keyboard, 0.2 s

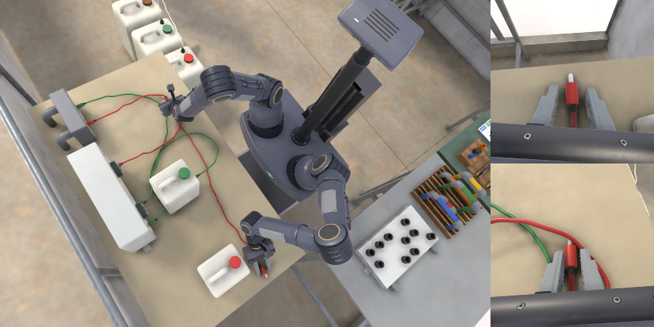R -161 1221 713, -40 68 61, 84 0 54, 19. L 258 1221 13, 30 68 -67, -92 0 -40, 34. Base. Camera 1238, 14 93 33, 99 -15 0

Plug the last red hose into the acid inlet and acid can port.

R> x17 L> x34
